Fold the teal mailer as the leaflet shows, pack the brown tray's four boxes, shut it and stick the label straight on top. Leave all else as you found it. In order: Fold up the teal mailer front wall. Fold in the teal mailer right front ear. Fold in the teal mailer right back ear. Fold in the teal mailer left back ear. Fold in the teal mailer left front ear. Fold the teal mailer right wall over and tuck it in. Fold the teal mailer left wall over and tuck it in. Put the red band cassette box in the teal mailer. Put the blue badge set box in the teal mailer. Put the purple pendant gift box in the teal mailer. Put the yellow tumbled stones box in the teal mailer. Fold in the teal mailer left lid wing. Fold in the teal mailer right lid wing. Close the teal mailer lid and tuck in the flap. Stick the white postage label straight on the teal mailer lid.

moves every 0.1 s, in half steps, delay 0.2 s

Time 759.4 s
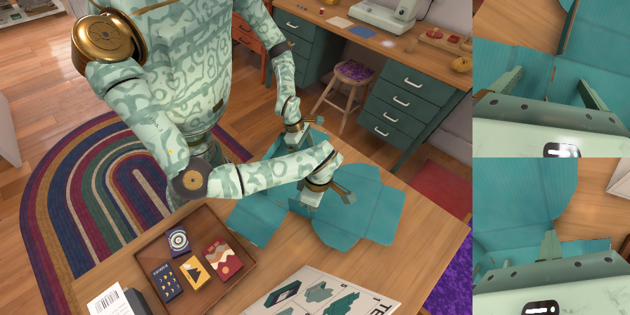C552 R552666335513599492451500413000e474613322 L565682396543587475449500414110e540629482

R460508525495500490500
R460514525495500490500
R460524525494500489500 L499516504
R463530524495500492500 L499514504
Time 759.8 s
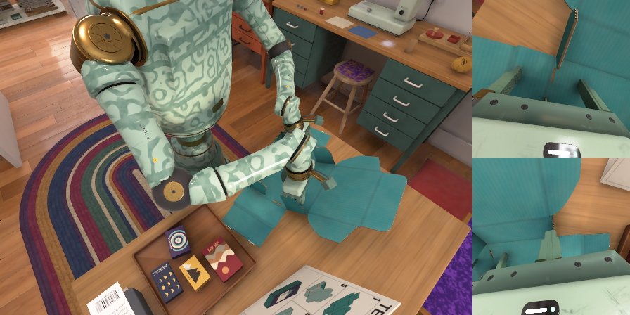C552 R544664339524596486451500413000e465615318 L565682396543586474449500414109e540629482

R475532516499500497500
R487534506
R496532500
hold
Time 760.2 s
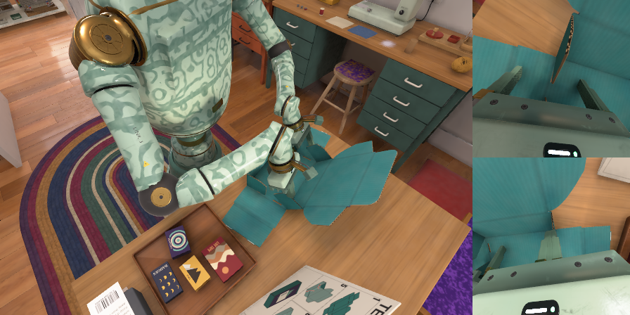C552 R540664342530594483451500413000e460617317 L565682396544586474449500414110e540629482

hold
R493522502 L499512502499498502460
R490516505 L499512502499498502460
R492514503 L497512501499498502460
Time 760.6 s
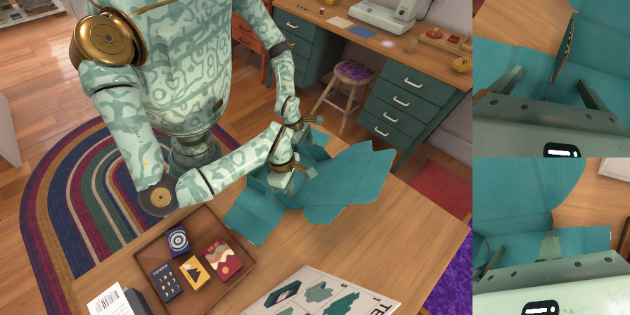C552 R539663342529594484451500413000e460617317 L565682396544586475449500414104e540629482

L496512499499498502460
L497512501499500502460
L497512501500500500464
hold
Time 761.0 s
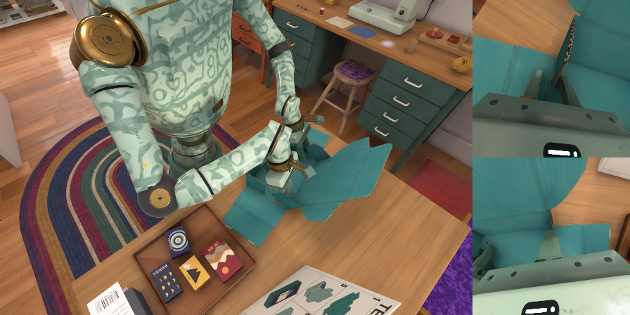C552 R538663343529594484451500413000e460617316 L565682397543587475450500414025e540629482

hold
hold
hold
L499512504500498500540
L499512504500498500540
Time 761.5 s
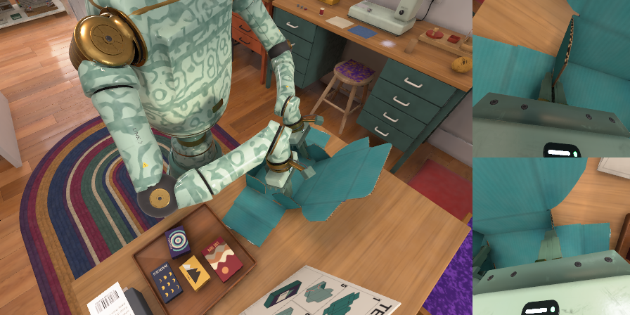C552 R538663343528594484451500413000e460617316 L565682396543587475449500414002e540629482

L500512504500500500535
hold
hold
hold
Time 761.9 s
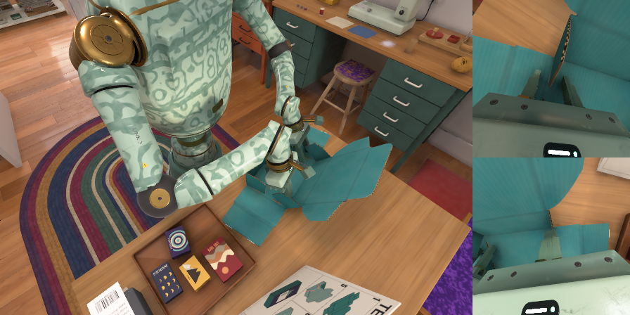C552 R538663343529594484451500413000e460617316 L565682396543587474449499414050e540629482

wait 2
R496518505 L500514504
R487520512 L500518504
R478524517
R476528519
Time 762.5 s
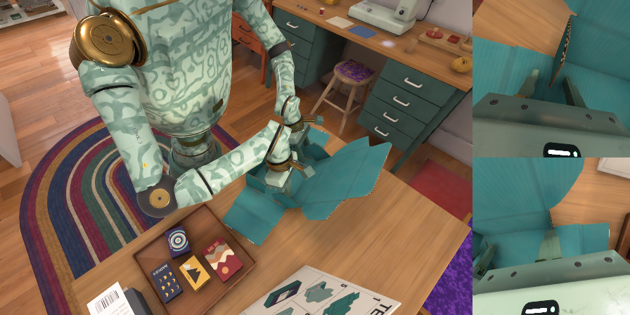C552 R537664344528594484450500413000e459618316 L565682396543587474449500414049e540629482

R476530517
R479532516
R486528510
hold
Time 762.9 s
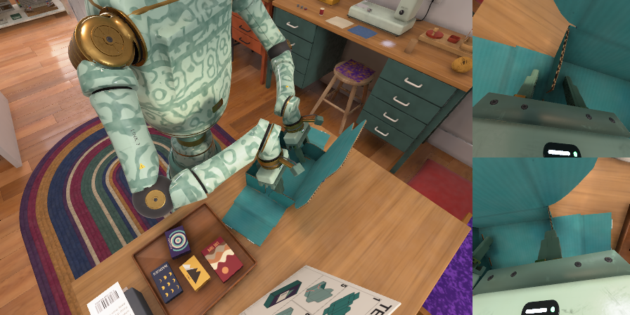C552 R531666348528595484451500413000e456620317 L565682396543587474449500414049e540629482

hold
R503516497
hold
R501518498 L500516504500498500460
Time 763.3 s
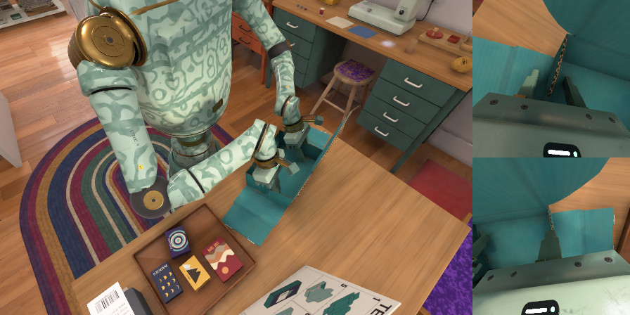C552 R530667348528595484451500413000e455620317 L565682396543587474449500414049e540629482

R497520503 L500514504500498500460
R495522502 L497512501499500502463
hold
hold
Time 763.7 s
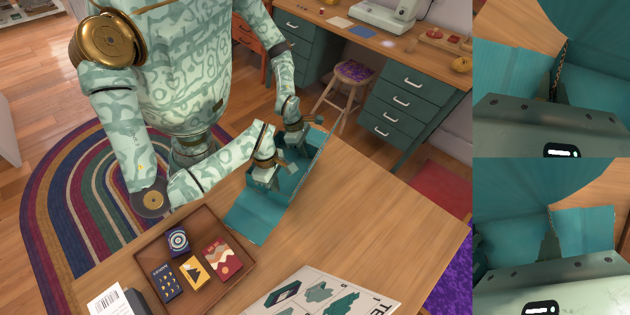C552 R529668349528595484451500413000e454621317 L565682397543587475450500413003e540629482

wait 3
R504514501
R505512504
R503500499501502503500
R495488490502502505500
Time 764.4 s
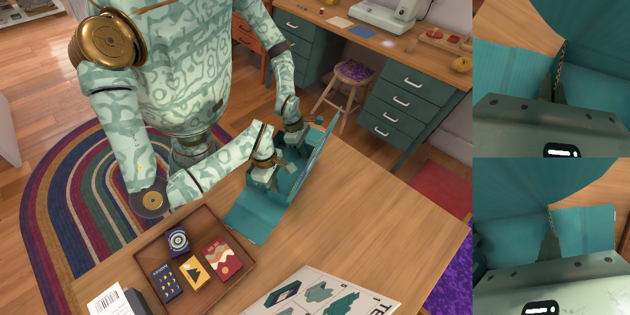C552 R529668350529594484451500413000e454621318 L565682396543587475449500414003e540629482

R477484465506504511500
R456490442513506518500
R442496427515506523500 L506512507
R438502421515506523500 L510512512
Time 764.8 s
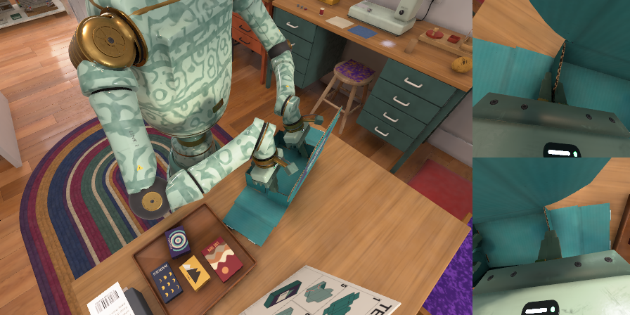C552 R526666345523596486449500414000e451618313 L565682396543587475449500414003e540629482

R442518422514506520500 L513512518
R446534424513504518500 L511512517
R449546425510502514500 L508512514
R454548431506500513500
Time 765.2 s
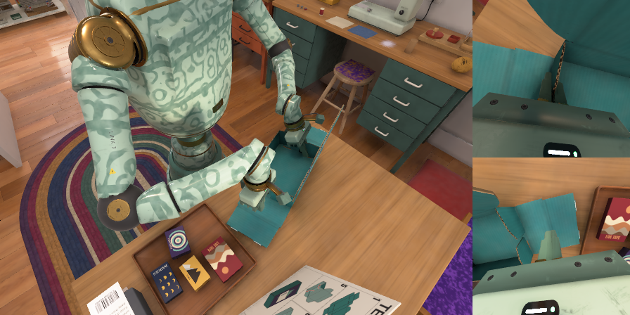C552 R514667329508600496445501416000e440611306 L566682398543587474450499414003e541629484

R471532457503500508500
R491512484
hold
hold
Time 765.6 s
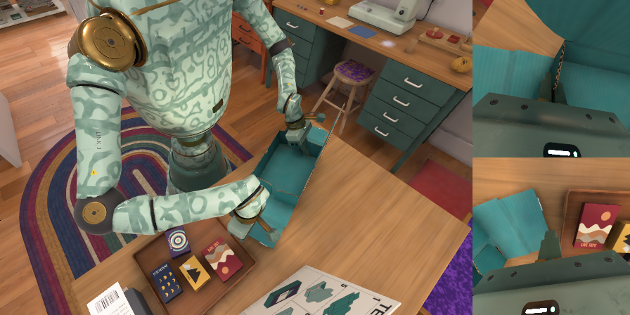C552 R506674317500600500445500417000e435610304 L567682399543587474450499414003e541628485

hold
hold
R499502504
hold
hold
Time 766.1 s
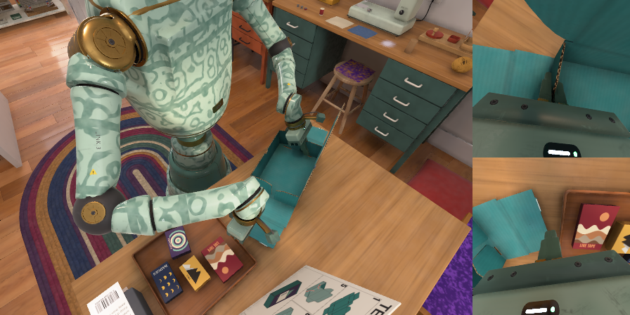C552 R506674317500600500445500417000e435610304 L567682399543587474450499414003e541628485

hold
R511516487500492500500 L500516504501500498500
R519528477500484500500 L500518504500500496500
R518536481500488500500
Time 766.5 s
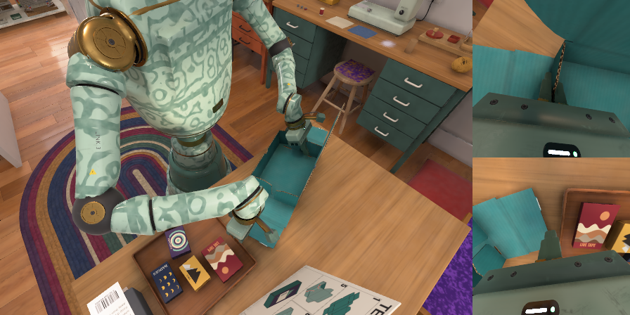C552 R506675316500600500447500415000e436610305 L567682399543586474450500414003e541628485

R510540491500494500500
R505538498
R502530501
R502524501
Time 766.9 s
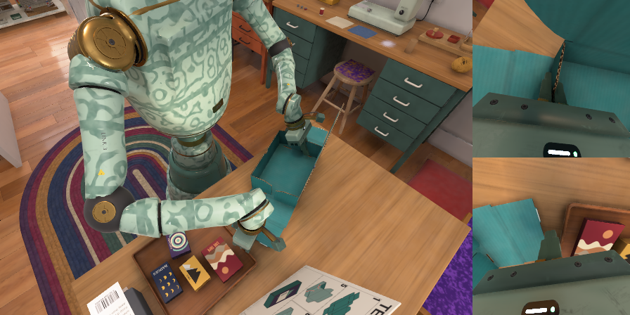C552 R509682314500600500452500412000e438614307 L567682399544586474449500414003e540628485

R502520501
R502514501
hold
hold
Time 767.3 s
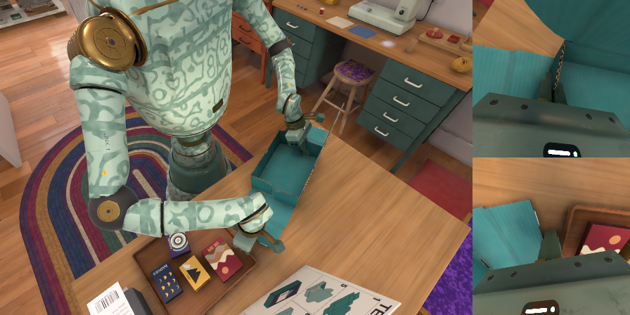C552 R509685314500600500452500412000e439615308 L567682399544586474449500414003e541628485

R503510503
R504508506
R506508511
R508506514
R511506517
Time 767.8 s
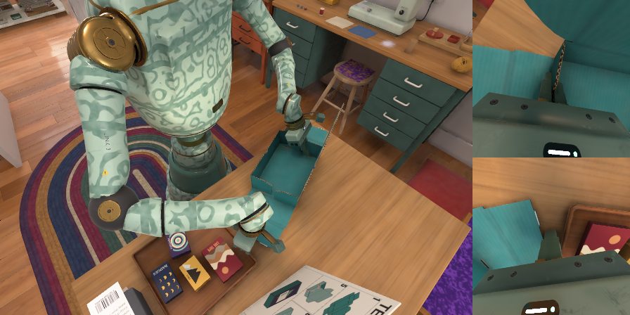C552 R509685314499600499452499412000e439615308 L567682399544586474449500414003e541628485

R510504514
R508498512
R505492508
R506482511
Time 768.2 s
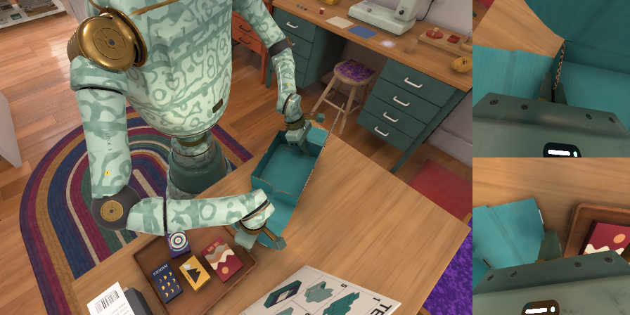C552 R509685316499600499452499412000e440615308 L567682399544586474449500414003e541628485

R508476512
R511472517
R510470519
R514468525
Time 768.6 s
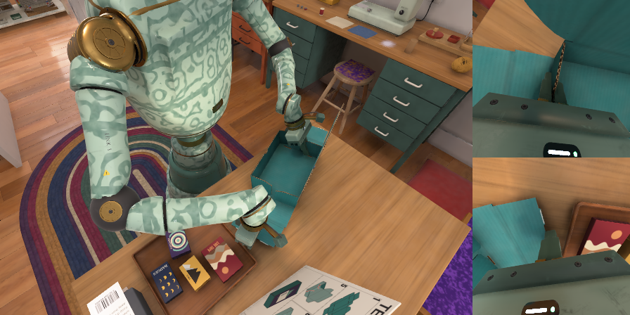C552 R510681317499600499452499412000e440614307 L567682399544586475450500414003e540628485

R516468530
R520470538
R524474543
R527480547
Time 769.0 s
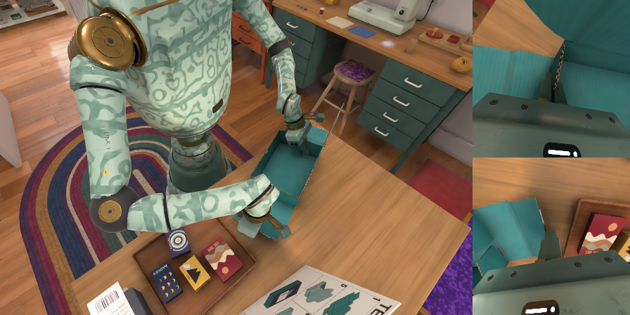C552 R512673320500600499452499413000e443611306 L567682399544586475450500414003e540628485

R525488546
R516496530
R506500513
hold
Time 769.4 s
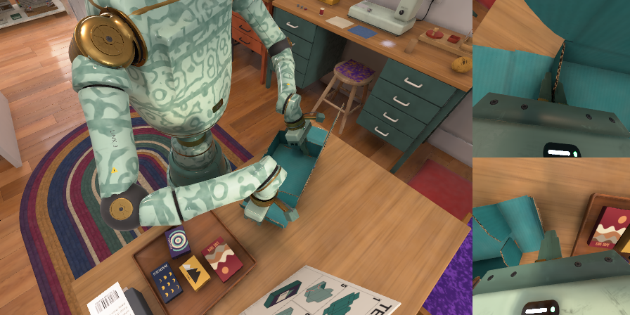C552 R517669328500600499452499412000e448612307 L567682399544586475450500414003e540629485

hold
hold
R525500542508500497500
R548502581513500494500
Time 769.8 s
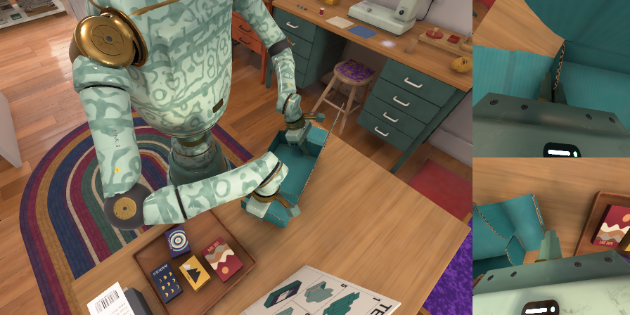C552 R517668329500600500452500412000e448612307 L567682399544586475450500414003e540629485

R554522589513500494500
R545540577
R538534568
R532512555
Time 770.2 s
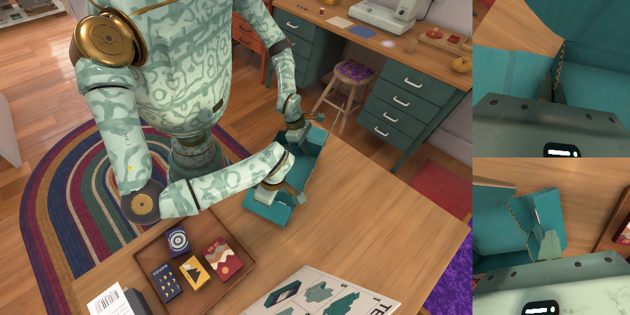C552 R525671343504600507452508413000e457617315 L567682399544586475450500414003e540629485

R507486509
R481466461501500498500e472480468
R465462435
R460468431503500499500
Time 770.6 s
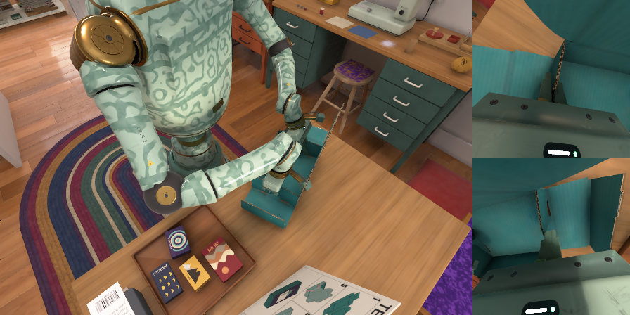C552 R528671350504600507452508413000e459617315 L567682399544586474449500414003e540628485

R461480427504500500500
R460492425505500498500
R458498424505500498500
R461498429505500498500
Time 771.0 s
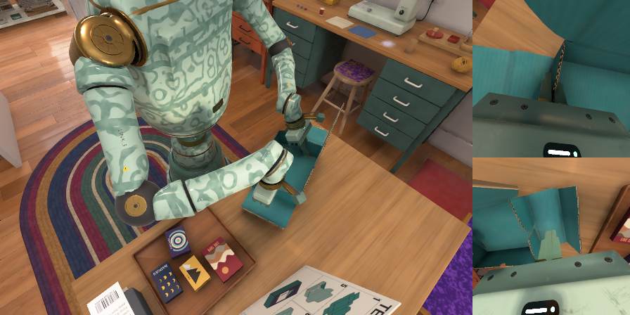C552 R520664335505599509452511413000e447612307 L567682399544586475449500414003e540628485

R476502457
R493504485
hold
R503502499
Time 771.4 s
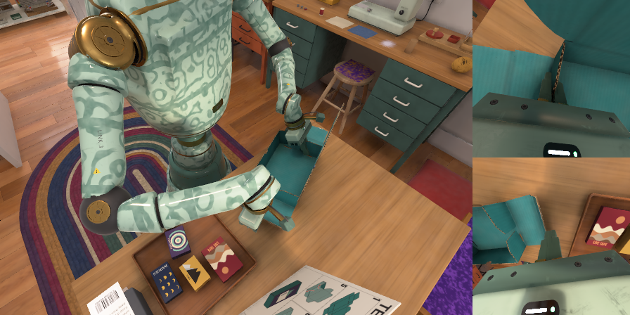C552 R514664324507599512452514413000e439608304 L567682399544586475449500414003e540628485

hold
hold
hold
R501504498
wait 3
R491532484514500492500
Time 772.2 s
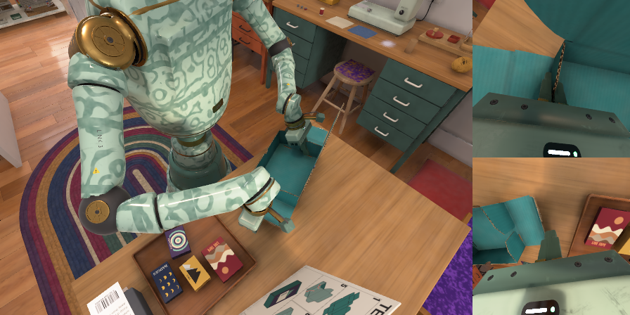C552 R514664323507599512452514413000e439608304 L567682399544586475449500414003e540628485

R484560470528500483500
R485566473534500479500
R495556485534500479500
R507550505534500479500
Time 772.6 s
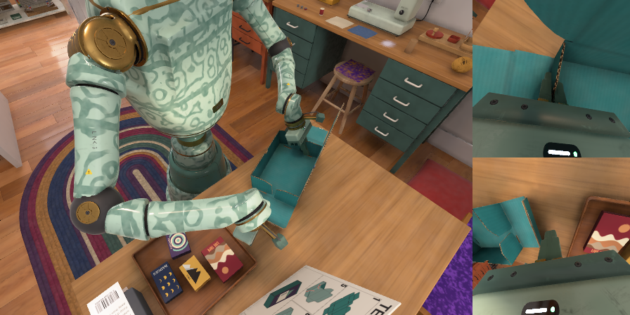C552 R511673319515595528454532417000e432611305 L567682399544586475449500414003e541628485

R514548520531500480500
R519538533523500485500
R523524541514502492500
R528512545e513518516
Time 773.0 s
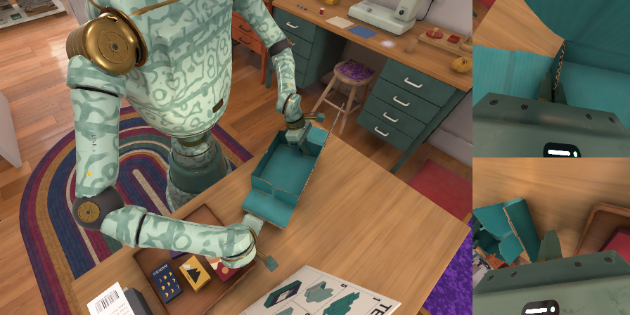C552 R513682323526583548460555427000e431618310 L567682399544586475449500414003e540628485

R527504547e514514514
R521488536
R515476523
R512468520
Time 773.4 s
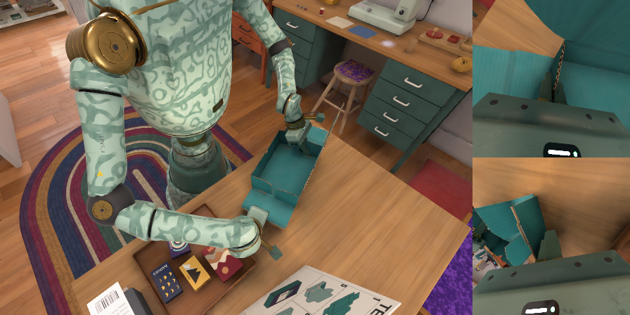C552 R518682331528582550460557428000e434621313 L567682399544586475449500414003e540628485

R513462522
R517460528
R521458536
R526462544503498499500
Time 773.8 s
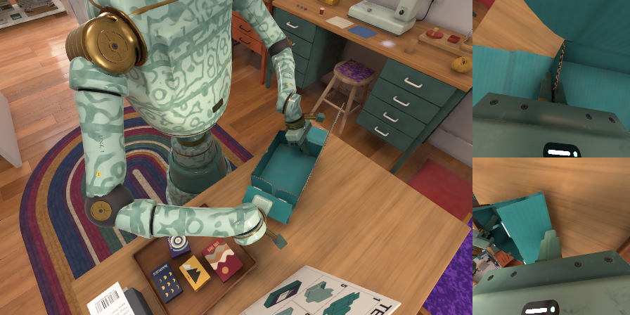C552 R521674336528582549460557428000e434619311 L567682399544586474449500414003e540628485

R526470544
R518484531
hold
hold
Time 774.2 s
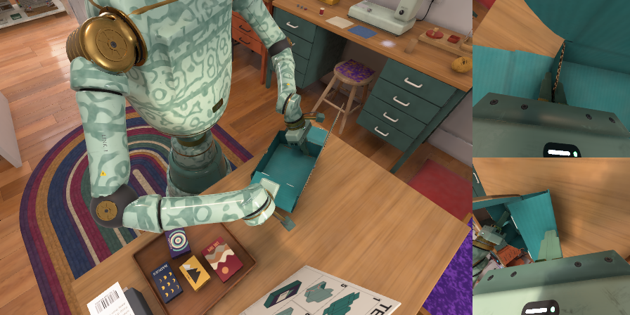C552 R525667343528582550461557428000e438618311 L567682399544586475449500414003e540628485

hold
R501506503500500500540
R501506503500500500540
R501506503500500500540
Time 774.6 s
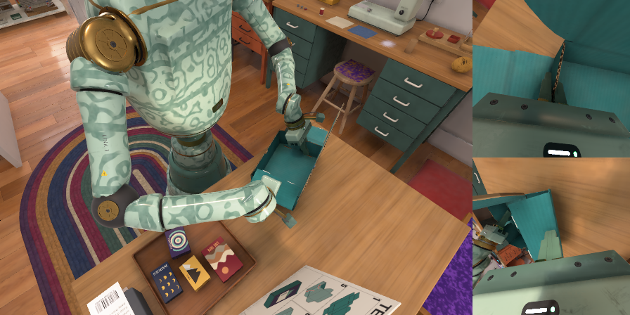C552 R525667343528582550461557428001e438618311 L567682399544586475449500414003e540628485

R502506501500500500527
hold
hold
R510506512
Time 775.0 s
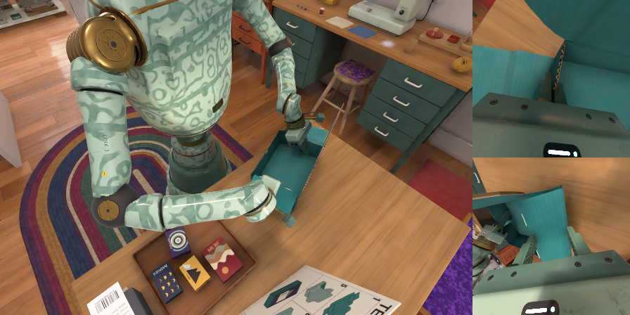C552 R525667344528582550461557428059e438618311 L567682399544586475449500414003e540628485

R522508536
R535514554496502500500
R540522563486504497500 L498520499496500499500
R505508498500500500500 L506506502500500500500 B500500500
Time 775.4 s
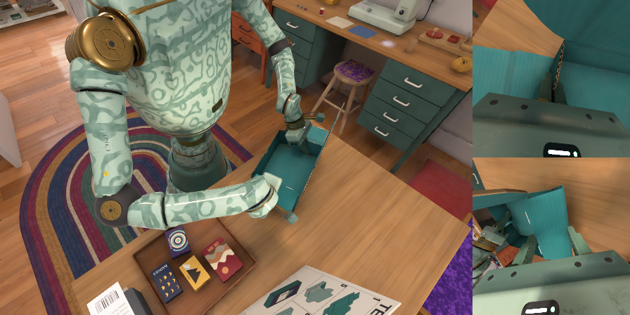C552 R527665346527584547460554426060e441618311 L567682400545586475450501413003e540628485

hold
hold
L500506500
R499504502503500499503
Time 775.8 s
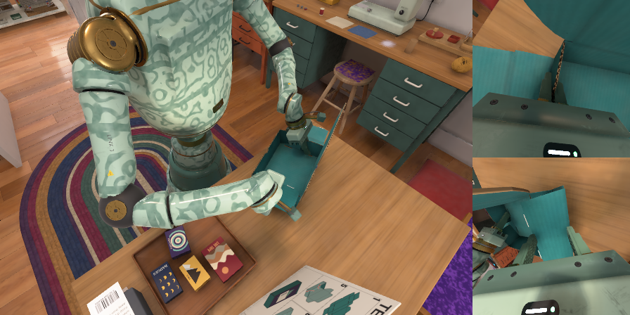C552 R527666346526585546459553426059e441618311 L568682400544587475450501414003e541628485

hold
hold
hold
hold
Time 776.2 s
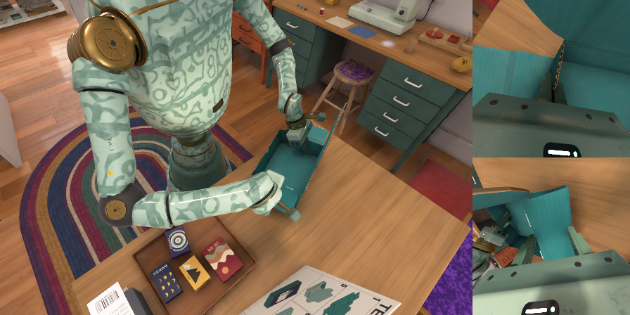C552 R527666346527584547460554426063e441618311 L568682400544586475450501413003e541628485

hold
R499498502486500508537 L500514500
R497492503473500515500 L499520502
R489490500467500519500
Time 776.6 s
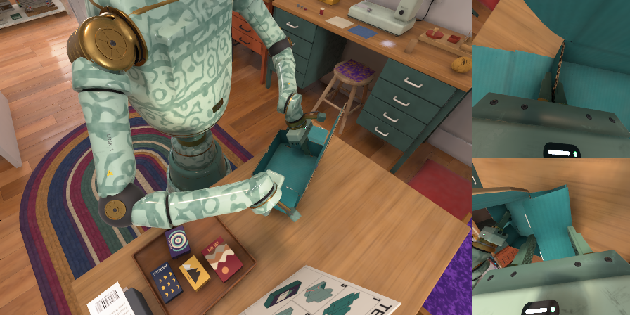C552 R527666346525586544459551424091e442618311 L568682400544586475450501413003e541628485

R481494499467498519500
R468500499467498519500
R459504501466500521500
R452506501466500521500
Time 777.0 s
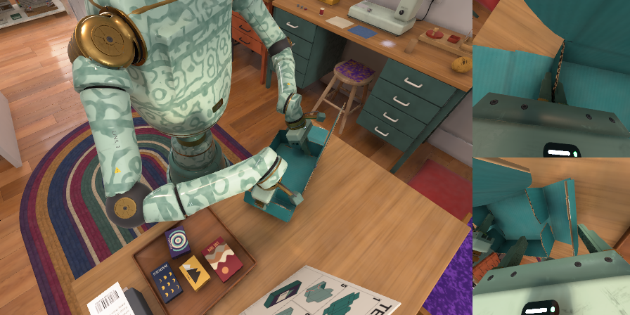C552 R523664346513597522454525415100e448613309 L568682400545586475450501413003e540628485

R455504500469500518500
R473504498480500512500
hold
R500504500
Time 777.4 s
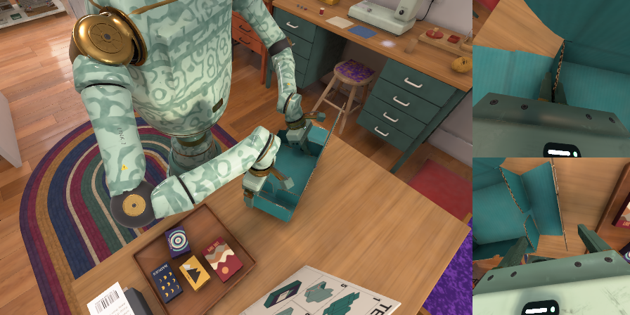C552 R514664346502600500452501412100e452611308 L568682400545586475450501413003e540628485

hold
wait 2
R500512500
R502520501
R505522498
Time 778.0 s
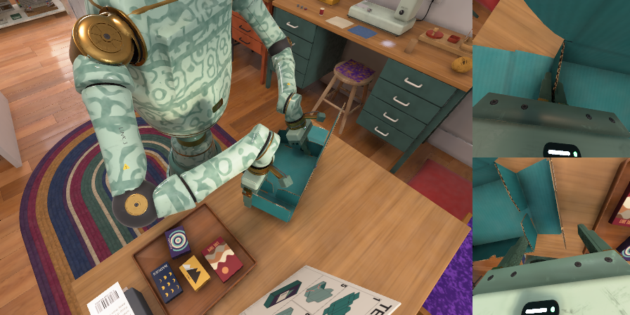C552 R514664346501600500452501412100e452611308 L568682400545586475450501413003e540628485

R511518494
R514514492 L499520502499500497500
R514516492 L499518502496500494500
R510514495 L499518502495500490500
